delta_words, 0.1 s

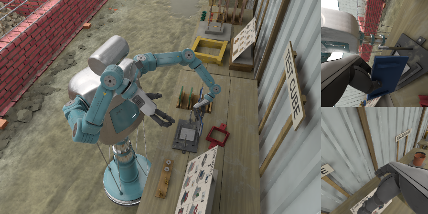R 2 662 605, 65 65 40, 34 21 -91, 96, tips 15 -12 123, 21 106 124, 4 106 125. L 231 1261 1053, 2 77 -64, 100 0 3, 1, tips 16 -35 124, 16 -55 125, 6 -45 63. Base. Camera 1421, -2 73 68, 100 2 0

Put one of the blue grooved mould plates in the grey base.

R left 1 tipaway 0 L left 10 down 10 near 21 cw 10 close 1t500471487i506529484m500500500 B500500500
